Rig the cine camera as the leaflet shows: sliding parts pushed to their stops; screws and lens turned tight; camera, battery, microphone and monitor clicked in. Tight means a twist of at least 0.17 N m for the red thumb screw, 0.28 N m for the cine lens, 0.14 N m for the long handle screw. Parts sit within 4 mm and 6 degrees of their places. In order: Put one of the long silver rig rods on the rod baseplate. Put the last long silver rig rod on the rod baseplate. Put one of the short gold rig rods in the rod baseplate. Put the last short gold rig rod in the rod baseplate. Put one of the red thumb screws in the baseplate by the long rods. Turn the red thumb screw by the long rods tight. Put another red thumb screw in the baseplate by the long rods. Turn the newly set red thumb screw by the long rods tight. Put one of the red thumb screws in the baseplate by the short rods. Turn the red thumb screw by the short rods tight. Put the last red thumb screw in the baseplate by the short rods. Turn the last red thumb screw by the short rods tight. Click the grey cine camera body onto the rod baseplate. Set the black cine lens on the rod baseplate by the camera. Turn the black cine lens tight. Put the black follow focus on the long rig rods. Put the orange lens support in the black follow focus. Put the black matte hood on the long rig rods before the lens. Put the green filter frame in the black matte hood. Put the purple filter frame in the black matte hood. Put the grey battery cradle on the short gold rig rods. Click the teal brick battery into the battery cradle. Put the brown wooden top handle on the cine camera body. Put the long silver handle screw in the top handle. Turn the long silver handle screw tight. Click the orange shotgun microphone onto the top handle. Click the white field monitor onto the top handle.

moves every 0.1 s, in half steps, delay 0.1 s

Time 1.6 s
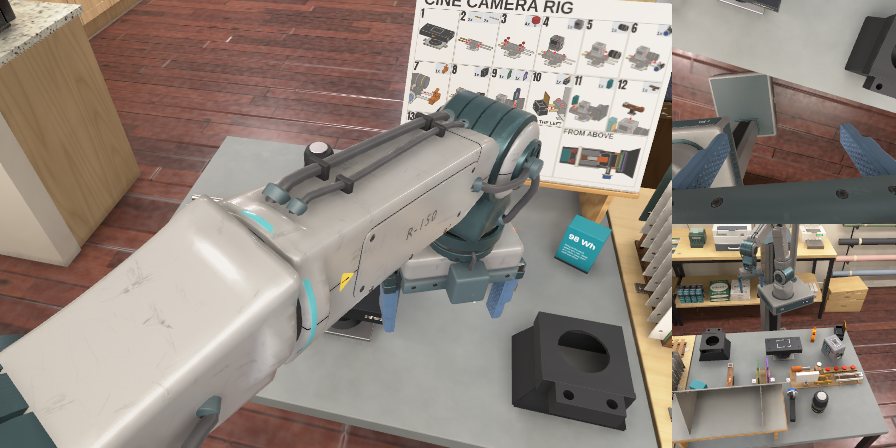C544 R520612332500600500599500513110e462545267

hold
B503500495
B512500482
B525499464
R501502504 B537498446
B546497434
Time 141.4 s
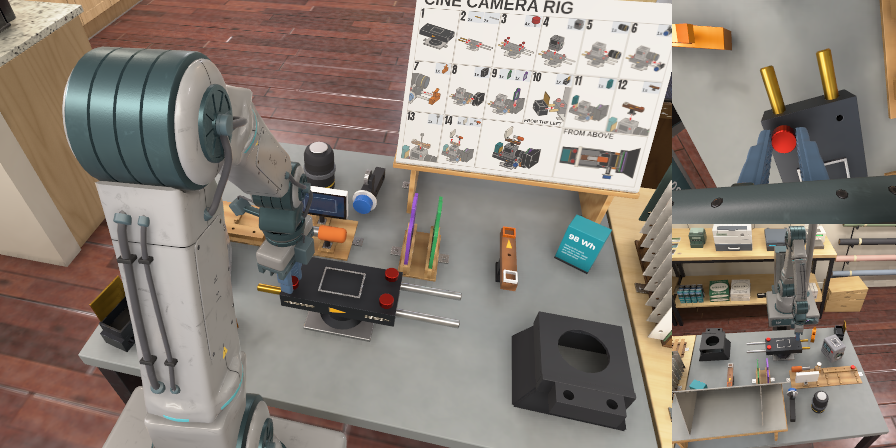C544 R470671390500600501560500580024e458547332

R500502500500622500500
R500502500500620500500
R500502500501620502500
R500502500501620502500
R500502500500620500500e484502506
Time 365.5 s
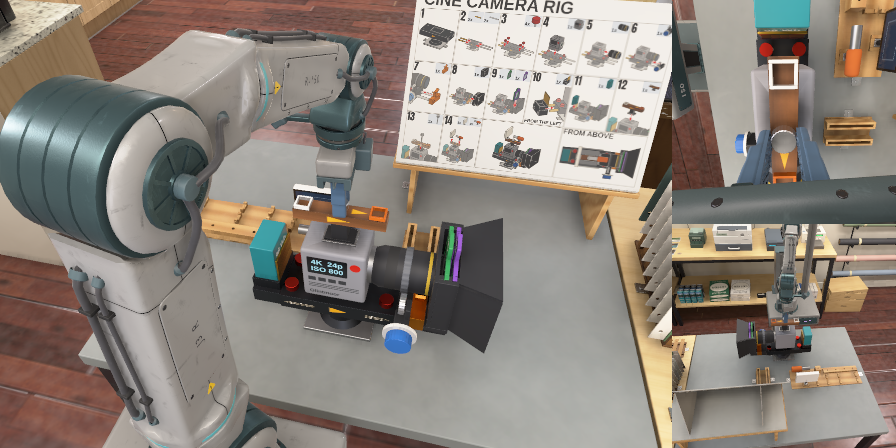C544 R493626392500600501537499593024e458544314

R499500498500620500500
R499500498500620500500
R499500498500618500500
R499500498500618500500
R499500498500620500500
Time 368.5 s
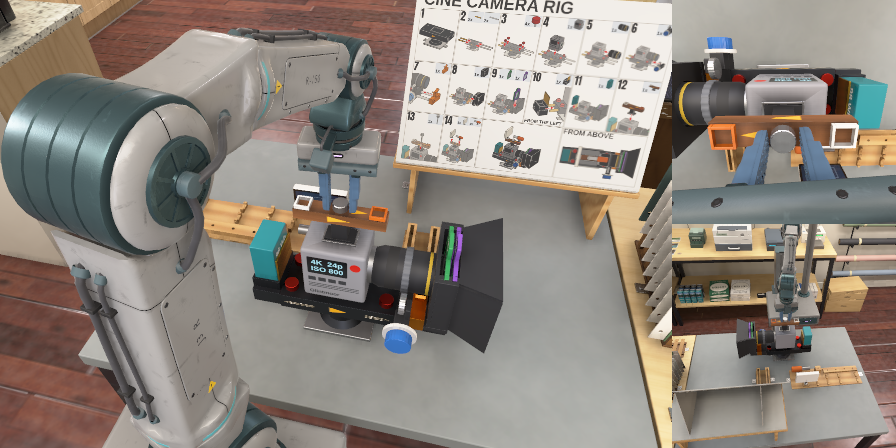C544 R493626393499600500401499516030e458544315

R500496500500472500500
R500492497500444500500
R500494497500412500500
R500496500500390500500
R500500500500378500500
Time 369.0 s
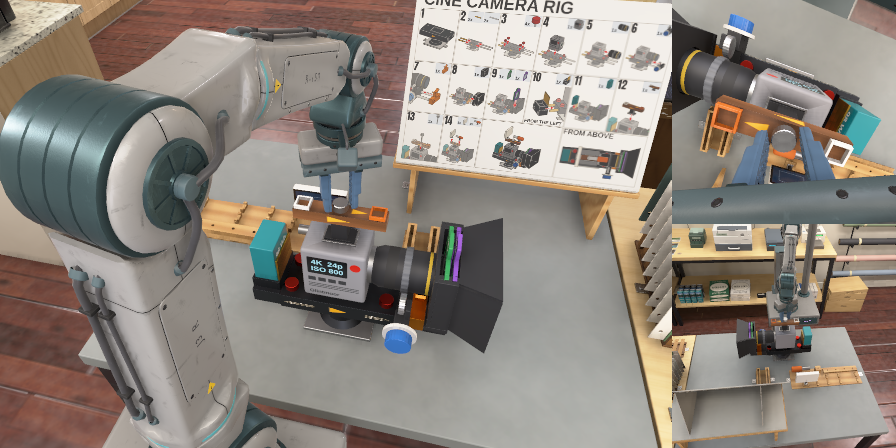C544 R493625392499600500408499462030e458544314

R500500500500374500500
R500500500500374500500
R500500500500374500500
R500500500500374500500
R500500500501374502500
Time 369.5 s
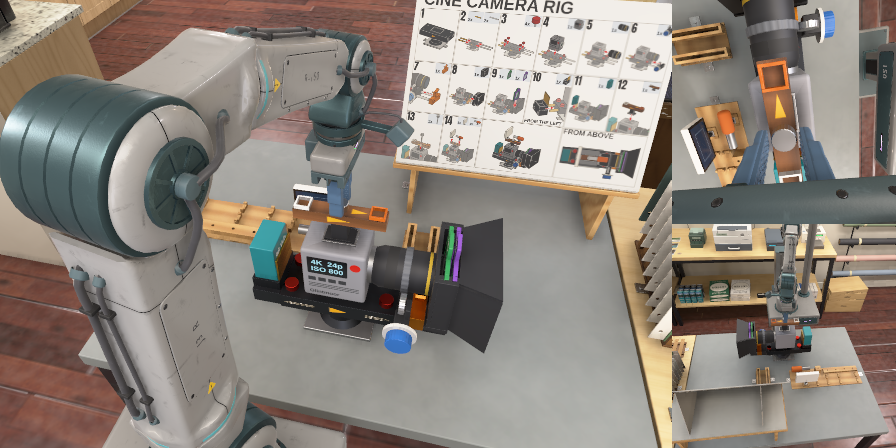C544 R493625392500600500492500400030e458544314

R500500500501374502500
R500500500500374500500
R500500500500374500500
R500500500500372500500
R500500500500372500500
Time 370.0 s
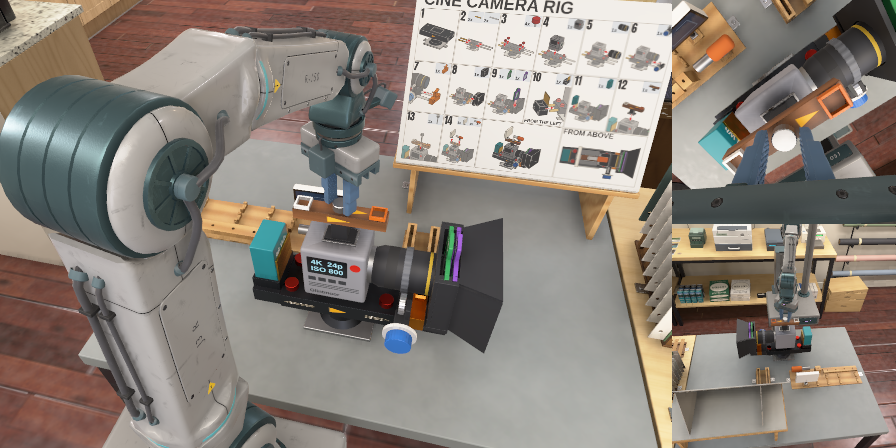C544 R493625392499600500585501447030e458544314

R500500500500374500500
R500500500500374500500
R500500500500374500500
R500500500500374500500
R500500500500374500500
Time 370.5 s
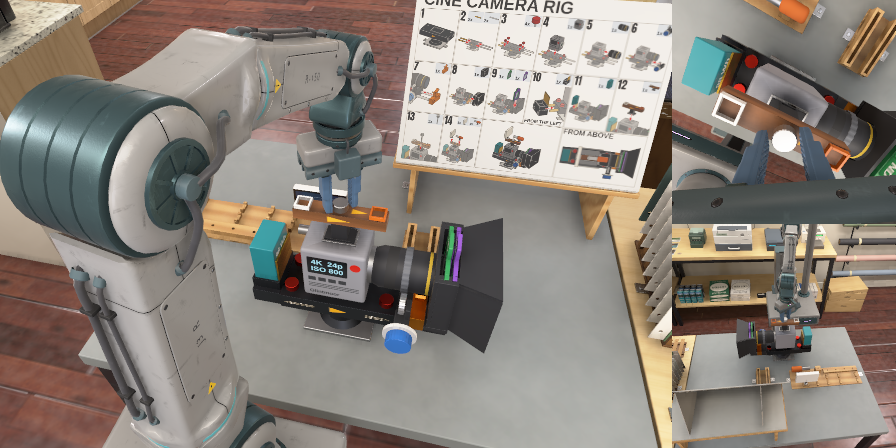C544 R493625392499600500586501552030e458544314

R500500500500374500500
R500500500500374500500
R500500500500374500500
R500500500500374500500
R500500500501374502500
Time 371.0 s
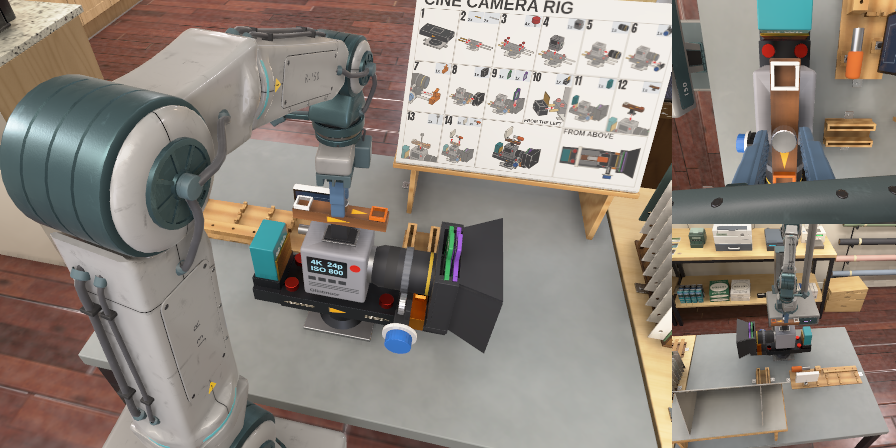C544 R492625392500600500493500600030e458544314

R500500500501376502500
R502500499500396500500
R502498499502420499497
R500498500500456500496
R500500500500482500500
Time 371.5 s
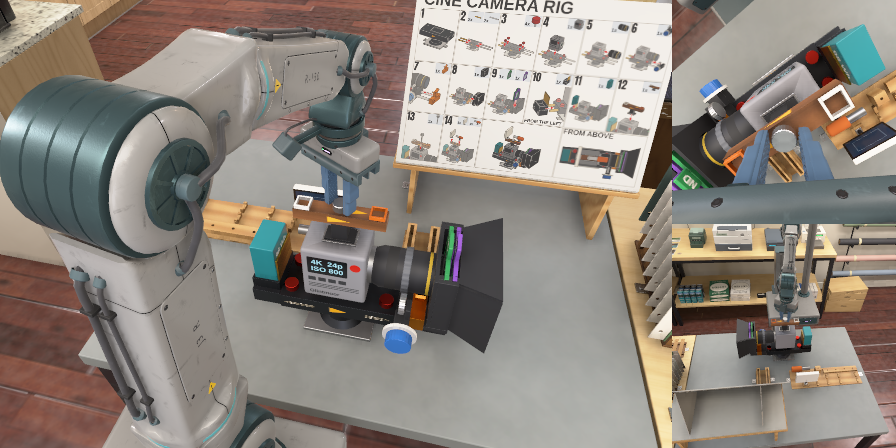C544 R493625392500600500424500565026e458544314

R501500502500498500497
hold
R500500500
R500500500500504500500
R500500500500526500500
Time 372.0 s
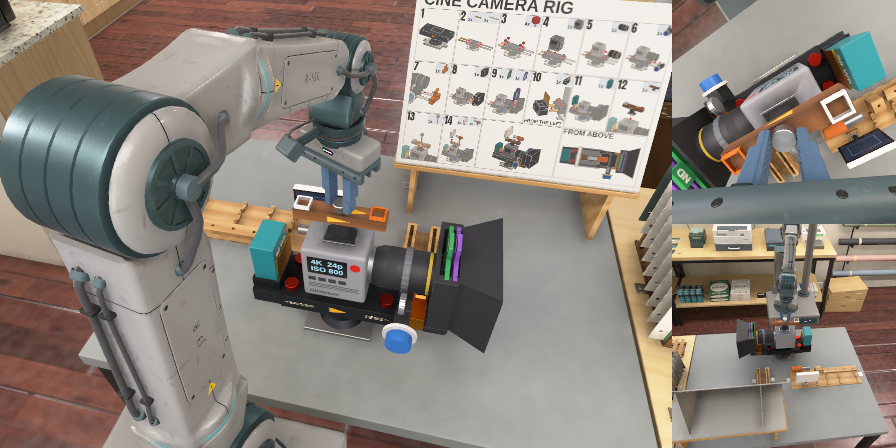C544 R493625392500600500424500565025e458544314

R500500500500556500500
R500500500500588500500
R500500500500612500500
R500500500500624500500
R500500500500626500500
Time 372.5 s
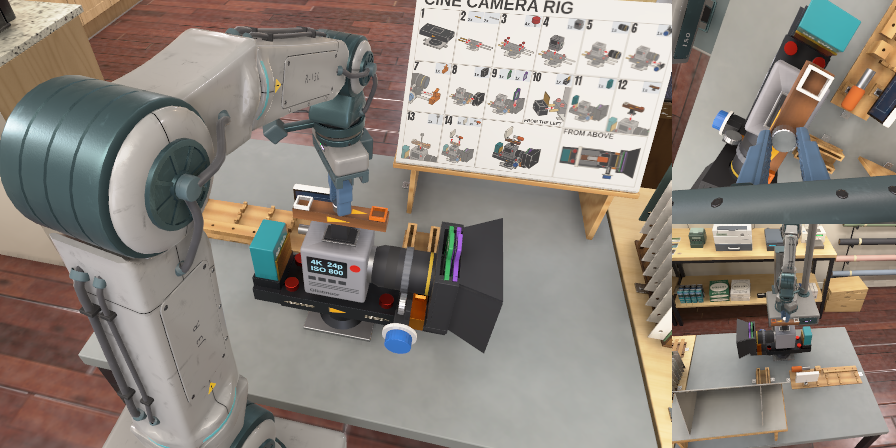C544 R493625392499600500490500600025e458544314

R500500500500626500500
R500500500500626500500
R500500500500626500500
R500500500500626500500
R500500500500626500500
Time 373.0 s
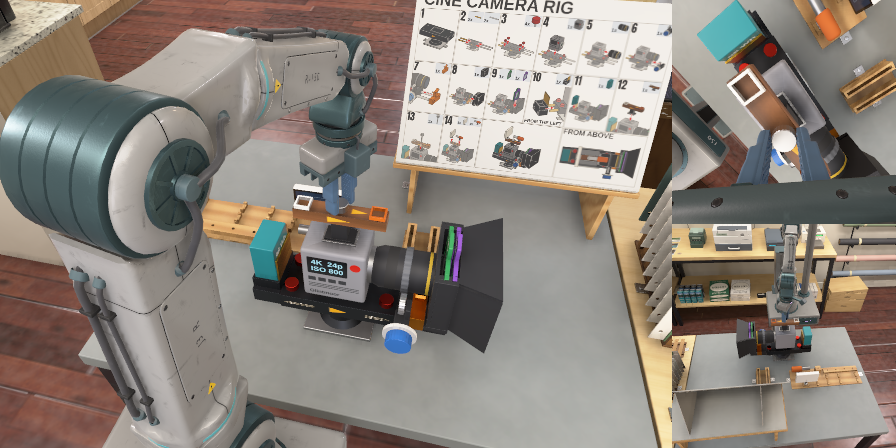C544 R493625393500600500584500555025e458544314

R500500500500626500500
R500500500500626500500
R500500500500628500500
R500500500500628500500
R500500500500626500500
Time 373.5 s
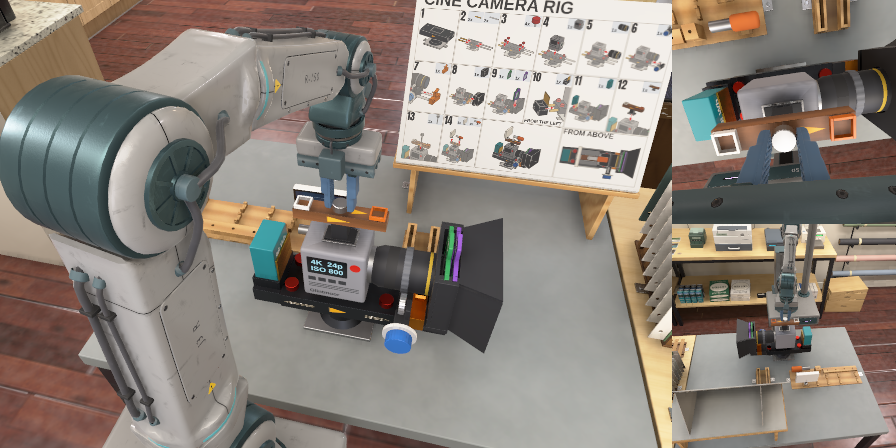C544 R493625393500600500587500450025e458544314

R499500498500626500500
R499500498500626500500
R499500498500626500500
R500500500500626500500
R500500500501626502500
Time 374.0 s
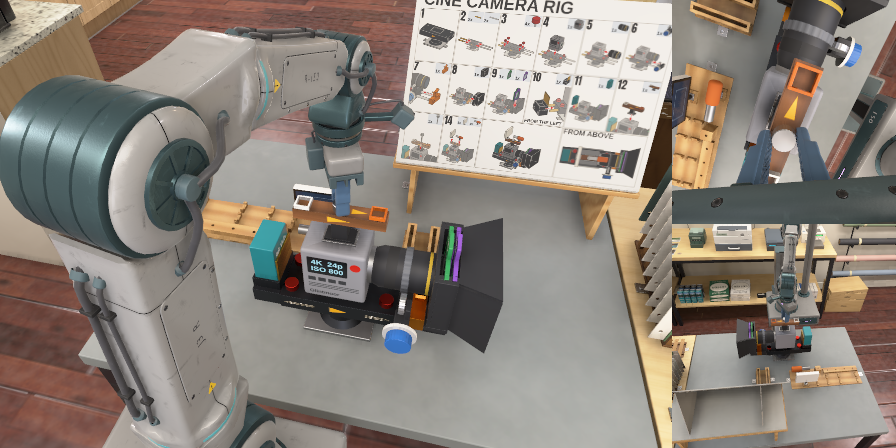C544 R493625392500600500495500400025e458544314

R500500500501626502500
R500500500500628500500
R500500500500628500500
R500500500500626500500
R500500500500622500500
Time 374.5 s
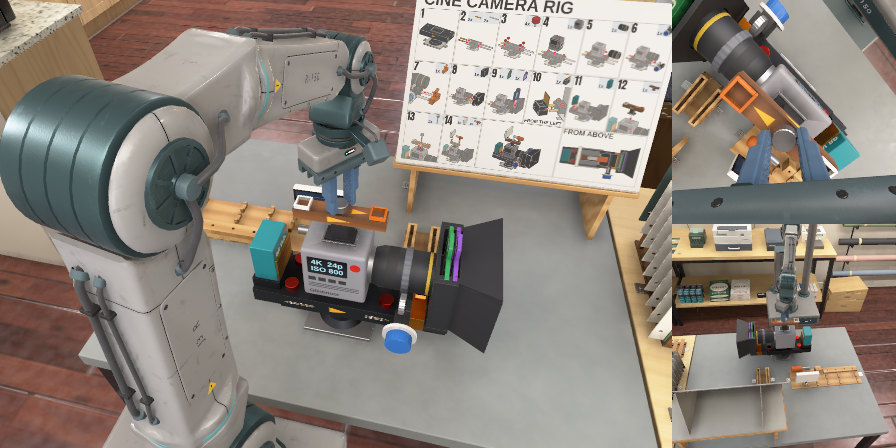C544 R493625392500600500409500459025e458544314

R500500500500604500500
R500500500500580500500
R500500500500546500500
hold
hold
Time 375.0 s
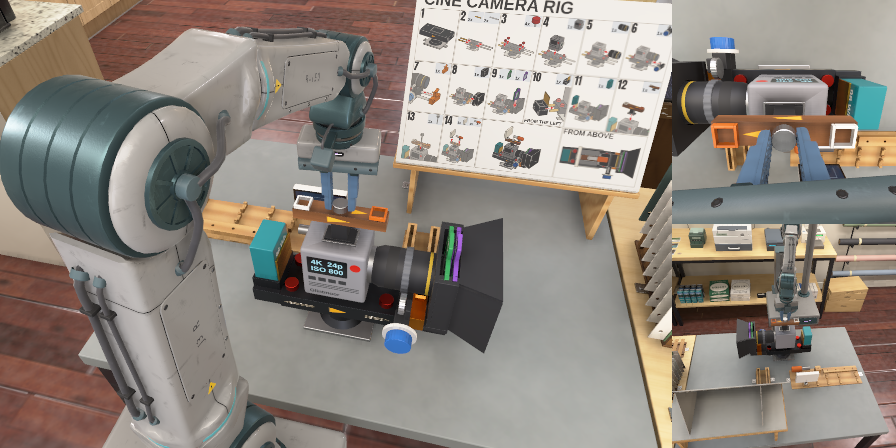C544 R493626392499600500401499516025e458544314

hold
R500500500500500500506
hold
hold
hold
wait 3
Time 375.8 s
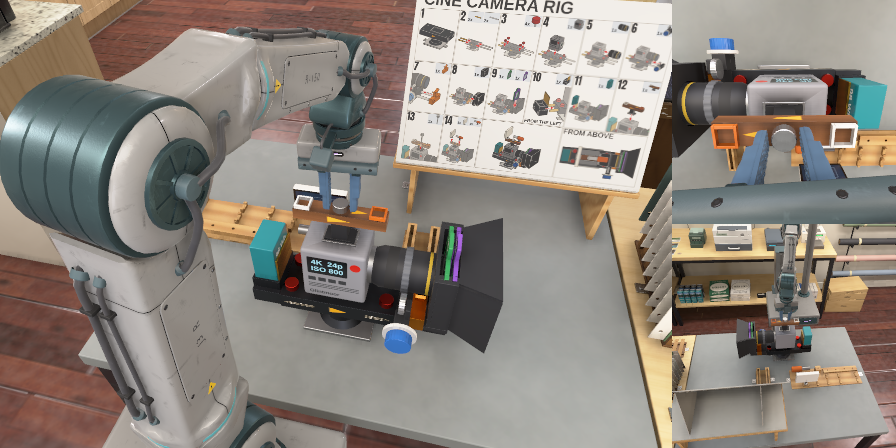C544 R493626392499600500401499516031e458544314

hold
R500500500500486500500
R500500500500460500500
R500500500500428500500
R500500500500398500500
R500500500500380500500
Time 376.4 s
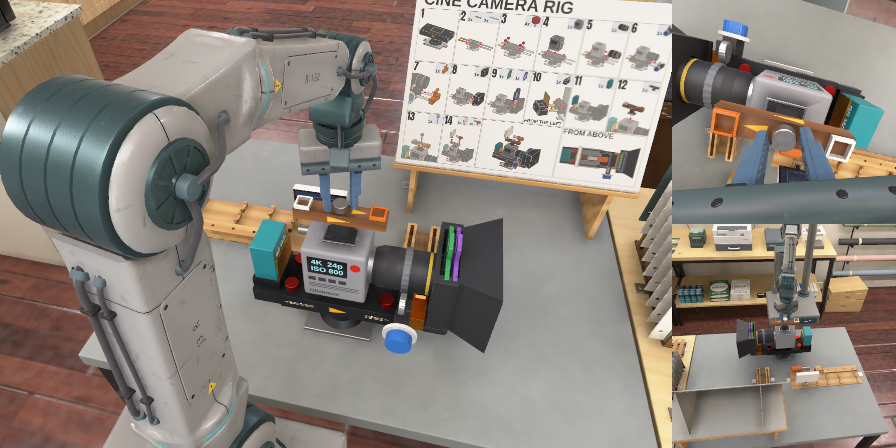C544 R493626392500600500404500472031e458544314

R500500500500374500500
R500500500500374500500
R500500500500374500500
R500500500500374500500
R500500500500374500500
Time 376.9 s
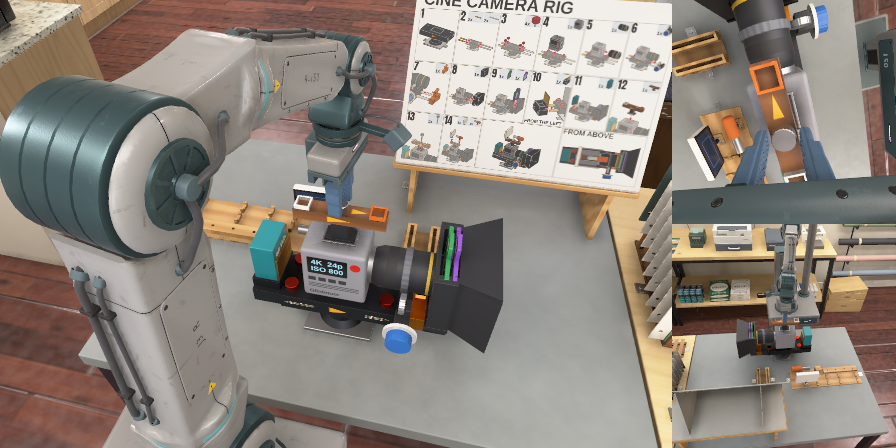C544 R493626393500600500481500402031e458544314

R500500500500374500500
R500500500498374501500
R502500499498374501500
R502500499500374500500
R500500500500374500500
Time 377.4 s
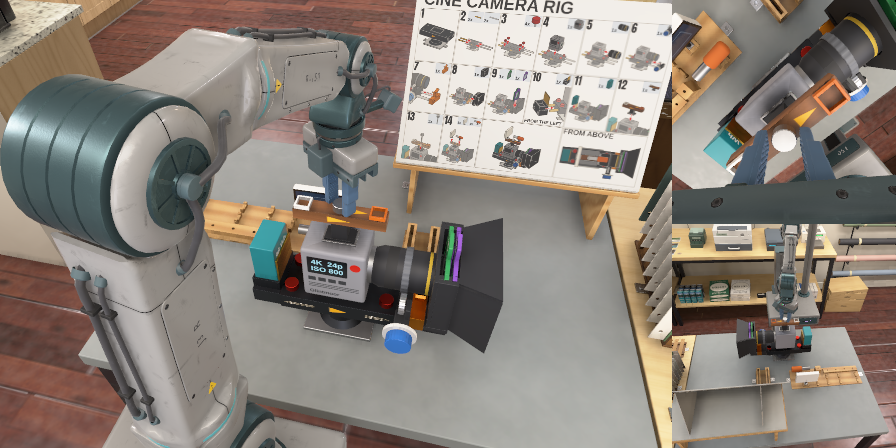C544 R493626392499600500579500438031e458544314

R500498500500374500500
R500500500500374500500
R500500500500374500500
R500500500500374500500
R500500500500374500500
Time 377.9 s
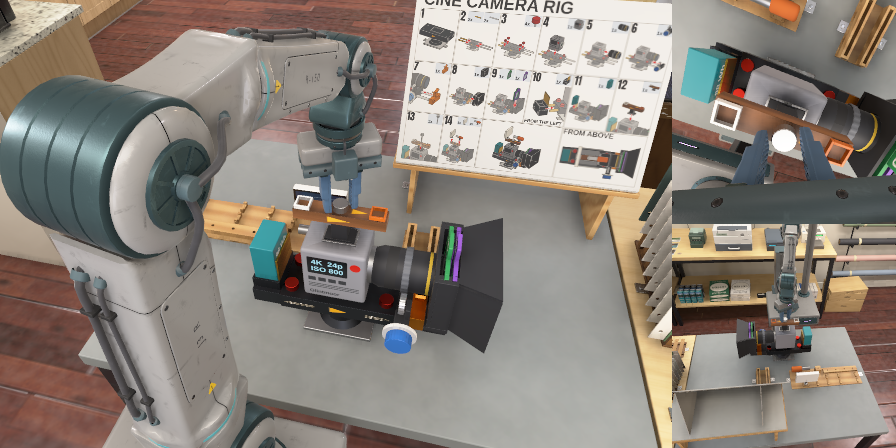C544 R493626392500600500591500542031e458544314

R500500500500374500500
R500500500500374500500
R500500500500374500500
R500500500500374500500
R500500500500372500500
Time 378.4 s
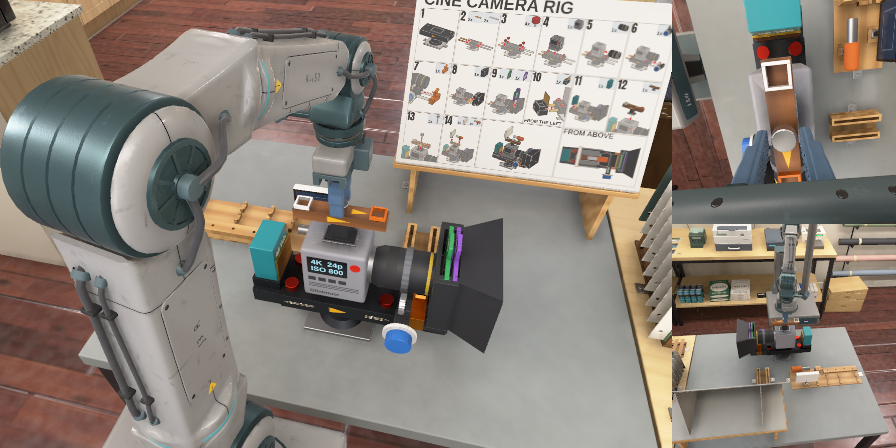C544 R493626392500600500505500600031e458544314

R500500500500372500500
R500500500500386500500
R500500500500408500500
R500500500500438500497
R500500500501470502496
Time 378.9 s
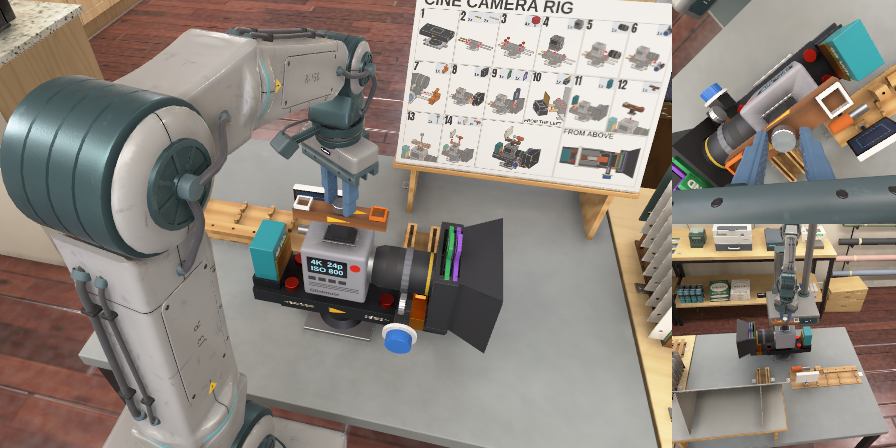C544 R493626392500600500426500567031e458544314

hold
R502498499500500500497
hold
hold
R500500500500514500500
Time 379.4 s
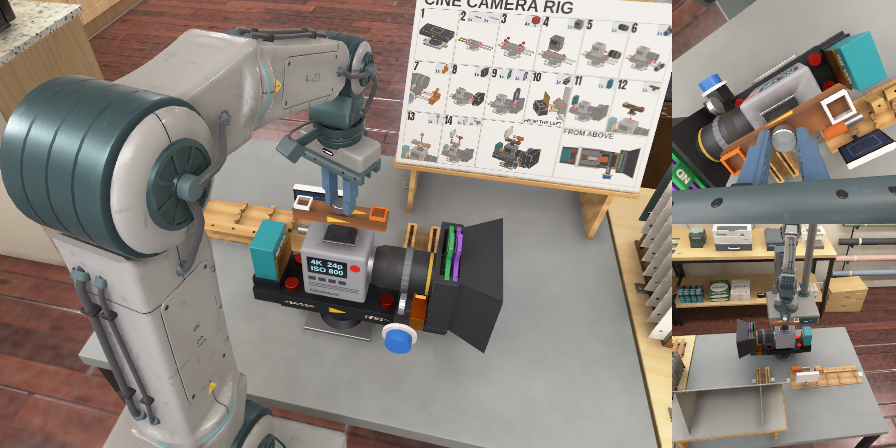C544 R493626392500600500423500564025e458544314

R500500500500540500500
R500500500500572500500
R500500500500602500500
R500500500500620500500
R500500500500626500500
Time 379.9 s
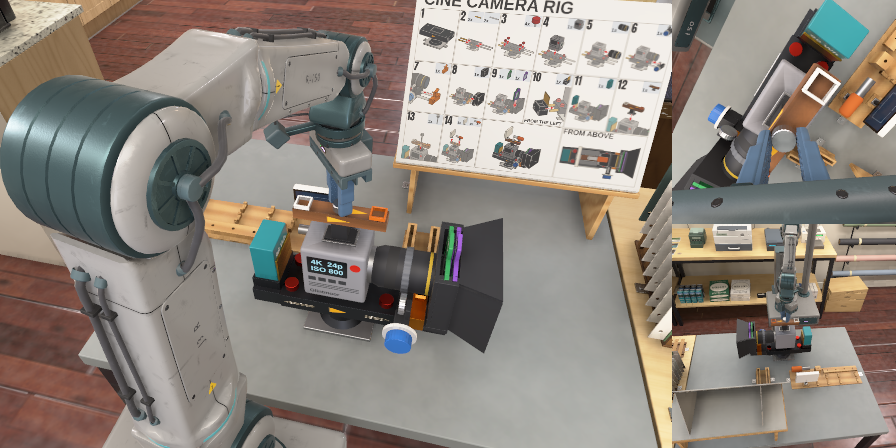C544 R493626392500600500479500598025e458544314

R500500500500626500500
R500500500500626500500
R500500500500626500500
R500500500500626500500
R500500500500626500500
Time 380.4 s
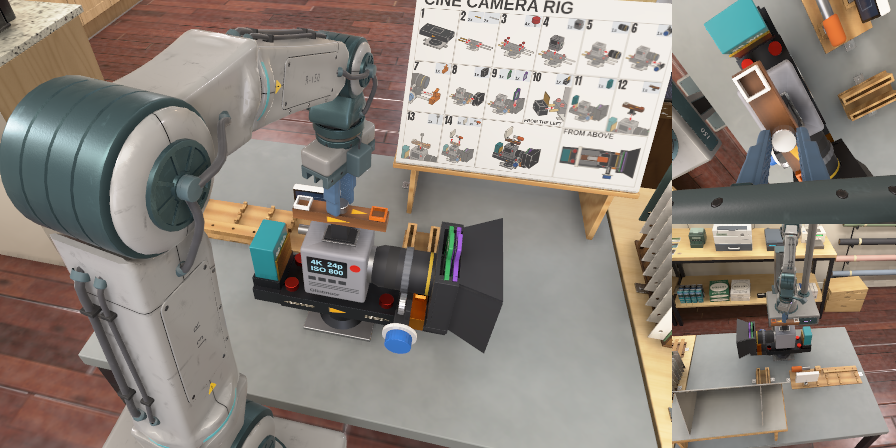C544 R493626393500600500577500563025e458544314

R500500500500626500500
R500500500500626500500
R500500500498626501500
R500500500498626501500
R500500500500626500500
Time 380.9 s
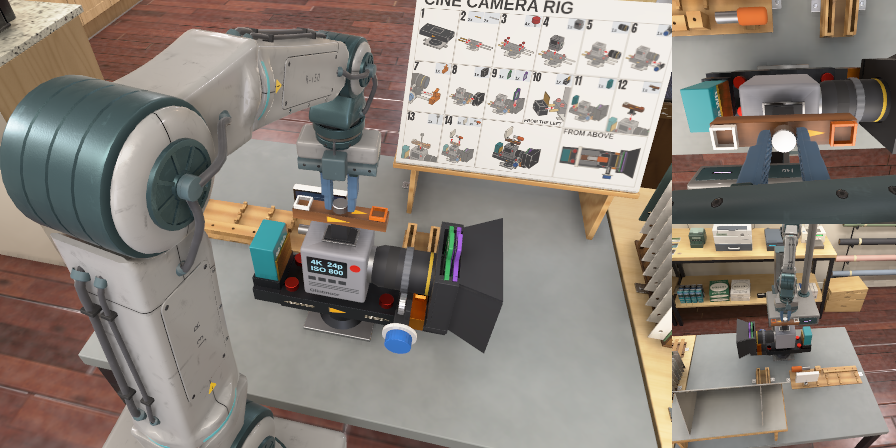C544 R493626393499600500592500460025e458544314

R500500500500626500500
R500500500500628500500
R500500500500628500500
R500500500500626500500
R500500500500626500500
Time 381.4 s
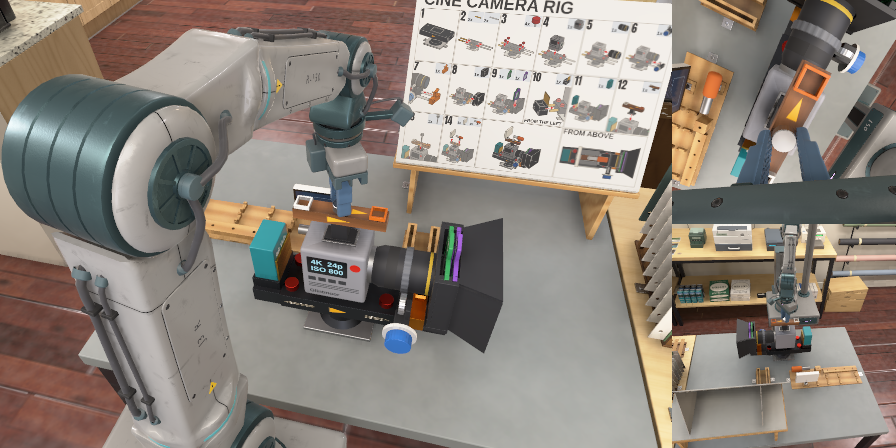C544 R493626392500600500506500400025e458544314

R500500500500626500500
R500500500500626500500
R500500500500626500500
R500500500500626500500
R500500500500626500500
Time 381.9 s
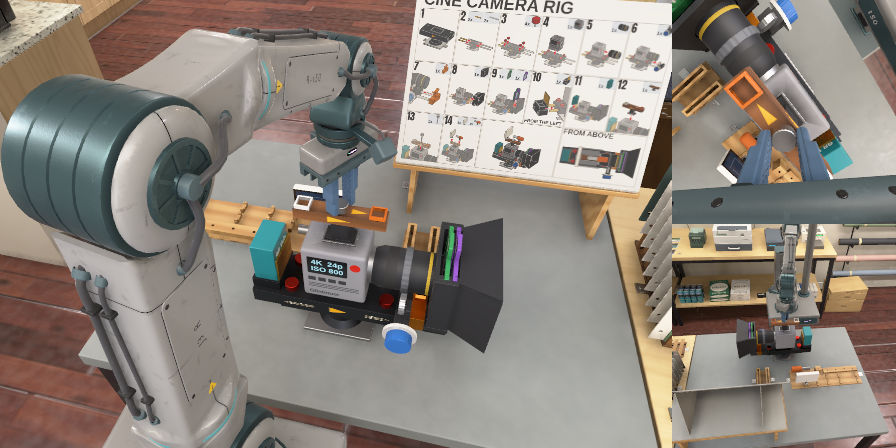C544 R493626392499600500414499449025e458544314

R500500500500616500500
R500500500500594500500
R500500500499562498500
R500500500499530498500
hold
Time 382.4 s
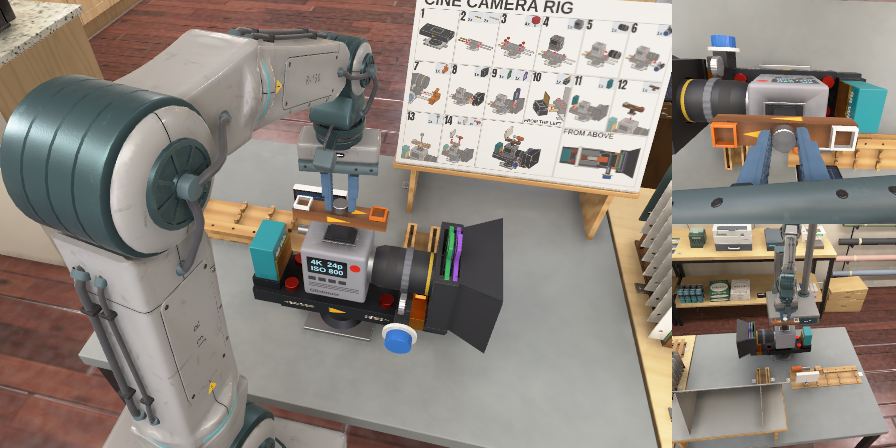C544 R493626392500600500401500516025e458544314

hold
R500500500500500500506
hold
hold
hold
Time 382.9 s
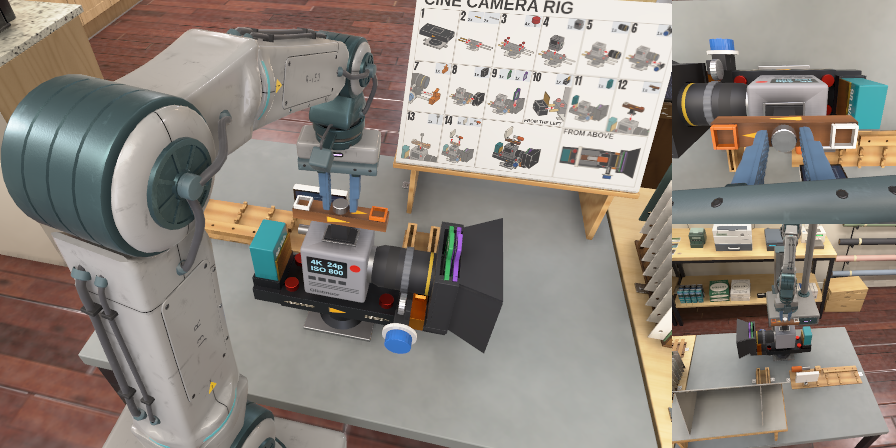C544 R493626392500600500401500517031e458544314

R500500500500494500500
R500500500500472500500
R500500500500446500500
R500500500501412502500
R500498500501388502500
R500498500500376500500
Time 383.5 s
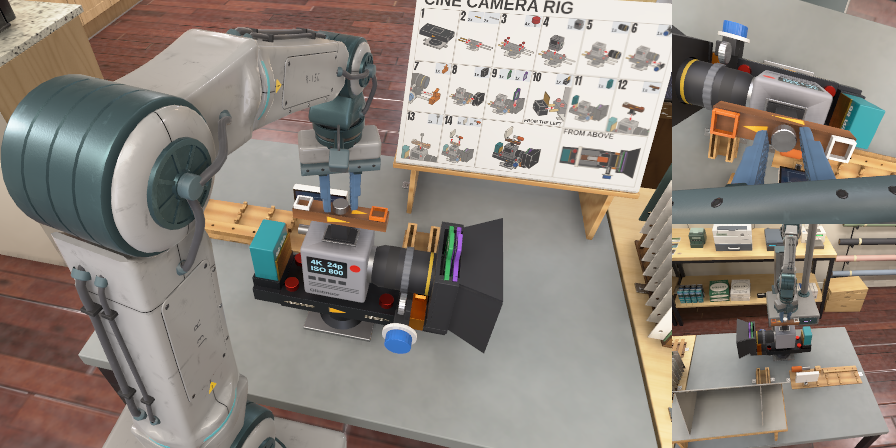C544 R493626392499600500404499472031e458544314

R500500500500374500500
R500500500500374500500
R500500500500374500500
R500500500500374500500
R500500500500374500500
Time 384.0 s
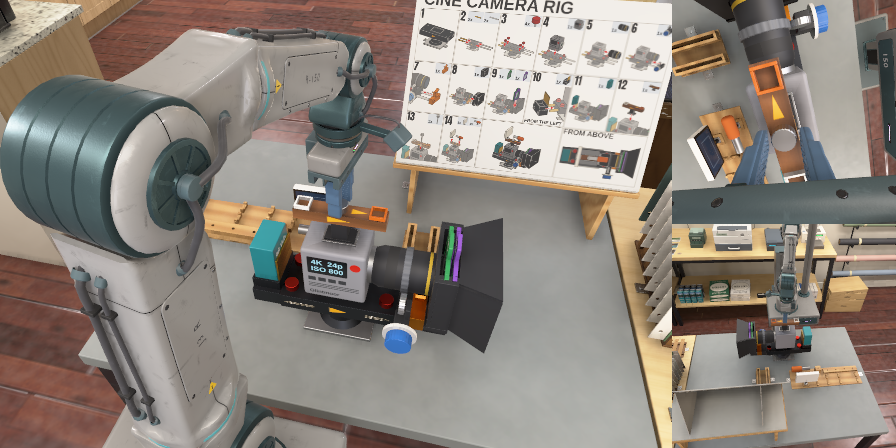C544 R493626392500600500481500402031e458544314

R500500500500374500500
R500500500500374500500
R500500500500374500500
R502500499500374500500
R502500499500374500500
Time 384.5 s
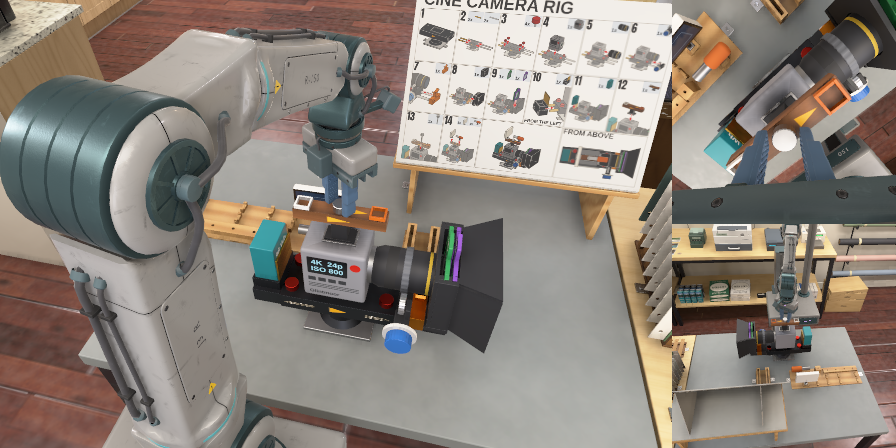C544 R493626393500600500579500438031e458544314

R500500500500374500500
R500500500500374500500
R500500500500374500500
R500500500500374500500
R500500500500374500500
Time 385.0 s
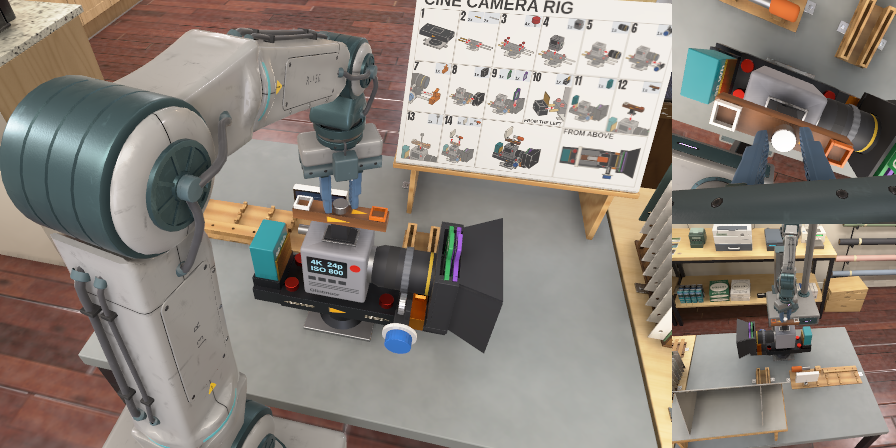C544 R493626392499600500591500542031e458544314

R500500500500374500500
R500500500500374500500
R500500500500374500500
R500500500502372499500
R500500500502372499500
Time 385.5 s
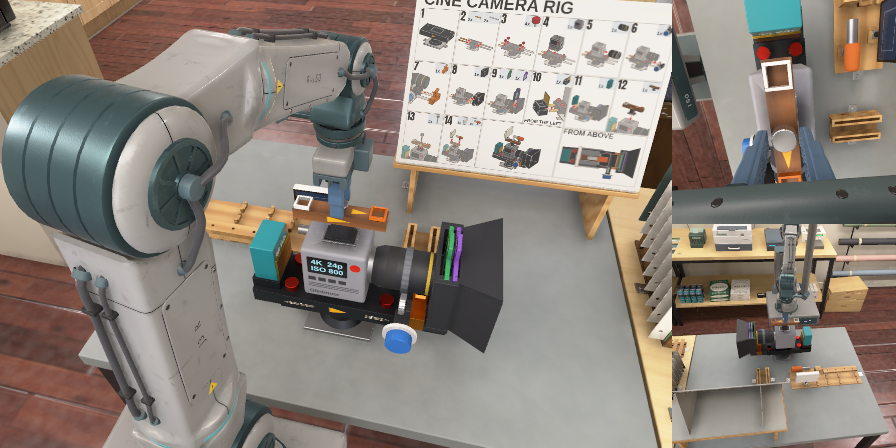C544 R493626392499600500505500600031e458544314

R500498500500378500500
R500500500500396500500
R501500502500420500497
R500500500500454500496
hold
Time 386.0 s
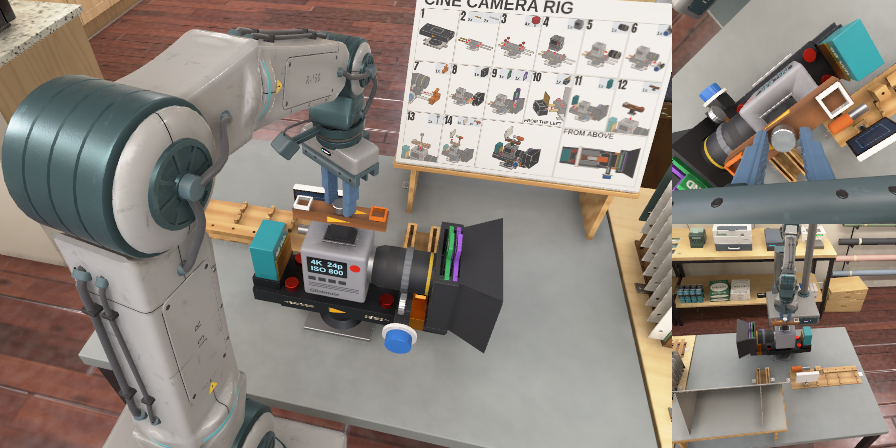C544 R493626393500600500425500566031e458544314

hold
hold
hold
R500500500500500500497
hold
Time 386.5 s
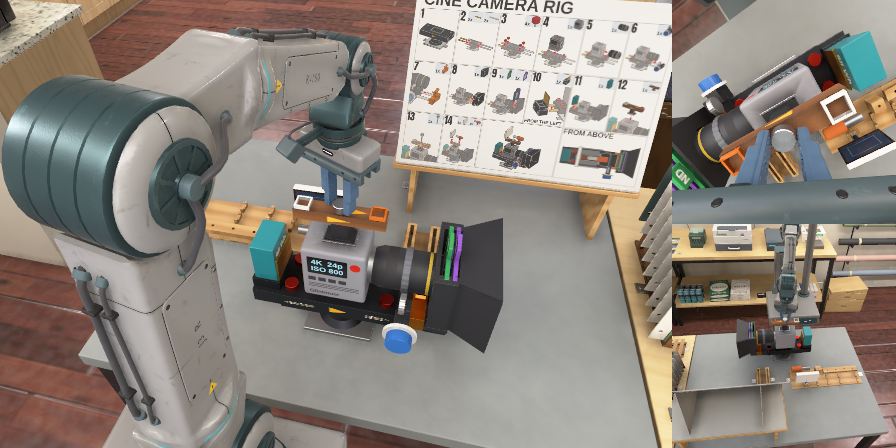C544 R493626392500600500423500564025e458544314

R500500500500504500500
R500500500500526500500
R500500500500556500500
R500500500500588500500
R500500500500612500500
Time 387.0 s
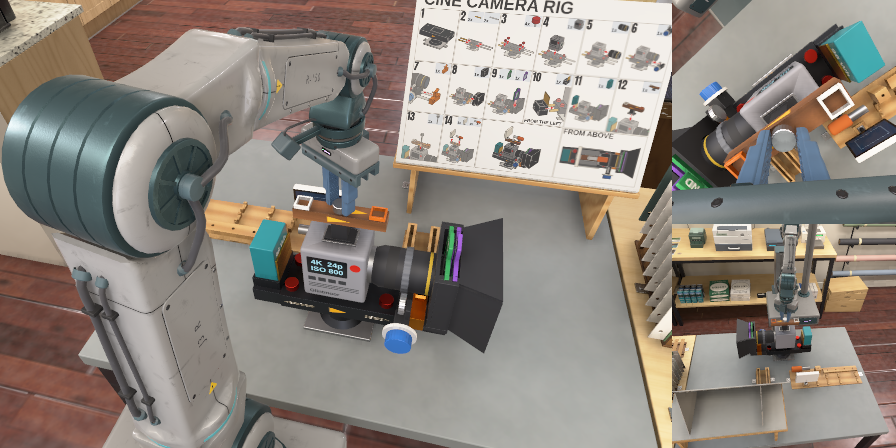C544 R493626392500600500442500581025e458544314

R500500500500624500500
R500500500500626500500
R500500500500626500500
R500500500500626500500
R500500500500626500500
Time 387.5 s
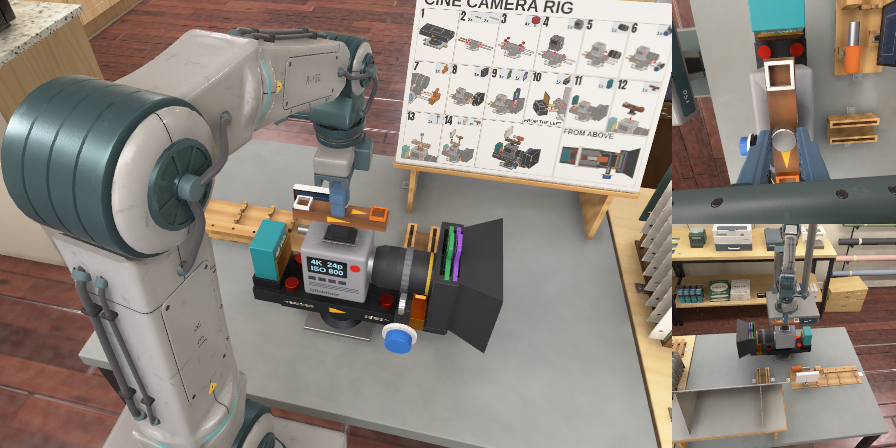C544 R493626392499600500543500590025e458544314

R500500500500626500500
R500500500500628500500
R500500500500628500500
R500500500500626500500
R500500500500626500500
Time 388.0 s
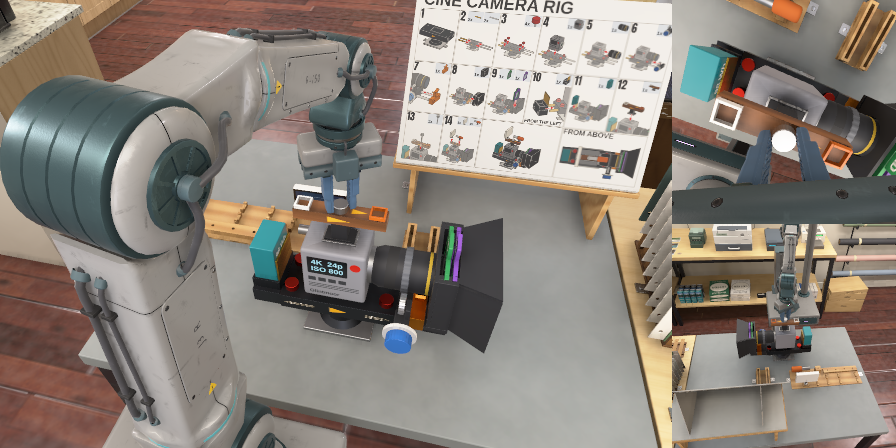C544 R493626393500600500600500502025e458544314

R500500500498626501500
R500500500498626501500
R500500500500626500500
R500500500500626500500
R500500500500626500500
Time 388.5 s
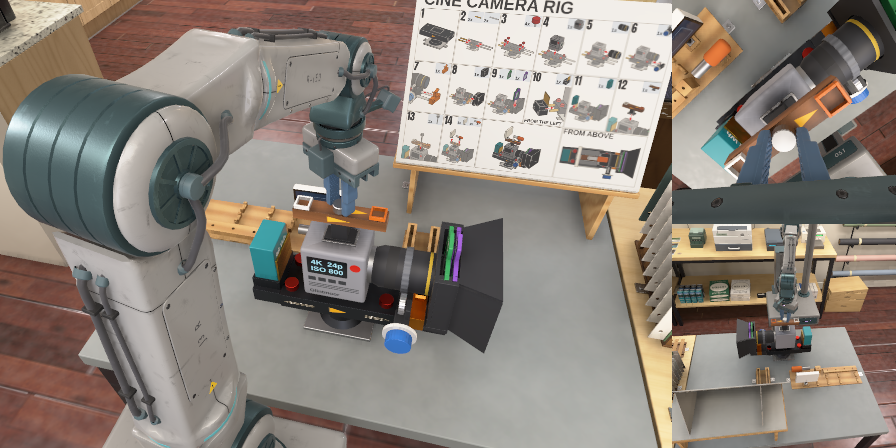C544 R493626392500600500548500412025e458544314

R500500500500626500500
R500500500500628500500
R500500500500628500500
R500500500500626500500
R500500500500626500500
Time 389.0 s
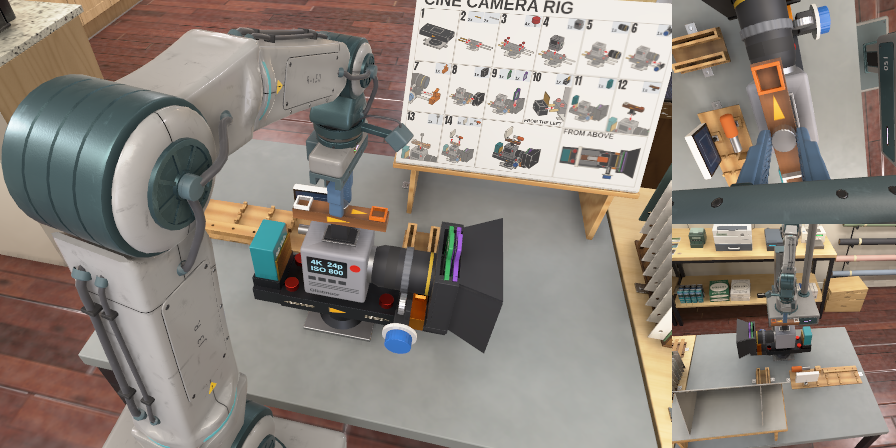C544 R493626392499600500444500417025e458544314

R500500500500626500500
R500500500500624500500
R500500500500604500500
R500500500500580500500
R500500500500546500500
